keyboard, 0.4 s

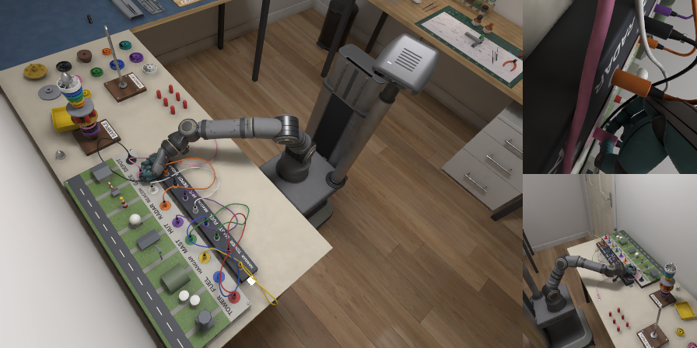R -279 945 575, -89 45 -6, 5 -3 -100, 0, tips 13 30 90, 15 48 92, 6 37 55. Base. Camera 987, 11 84 53, 99 -13 0

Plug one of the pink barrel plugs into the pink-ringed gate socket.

> d13 r8 w1 z13 thumb -1 -13 5 index -2 16 5 middle 0 0 4
